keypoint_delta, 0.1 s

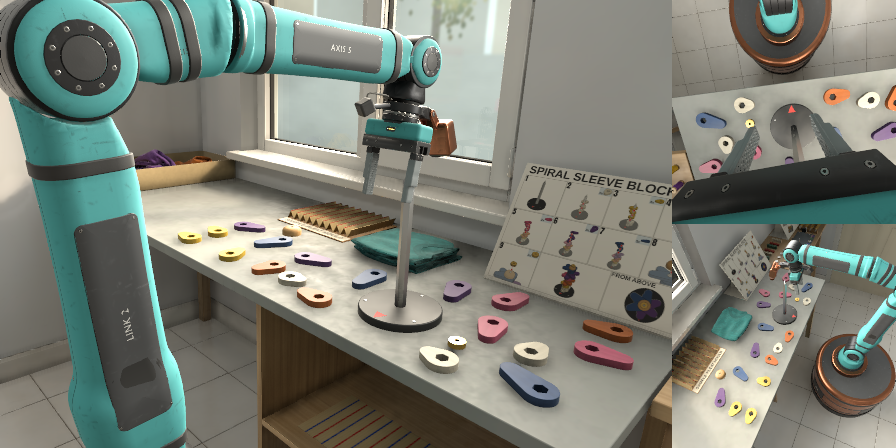R 97 202 900, -13 98 -14, -77 -1 64, 72. Base. Camera 467, 1 28 96, 100 -3 0

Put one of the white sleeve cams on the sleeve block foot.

R577536473498495489494498484 B500500500
